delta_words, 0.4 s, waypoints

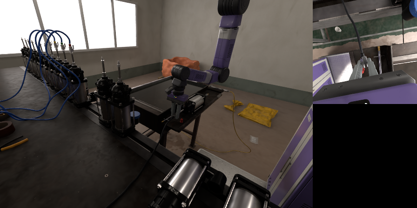R 130 448 736, -1 100 -2, -80 0 59, 20. Camera 527, 2 45 89, 100 -4 0

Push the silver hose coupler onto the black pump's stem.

R left 91 up 107 near 56 tipnear 18 cw 1 tipleft 14 close 20
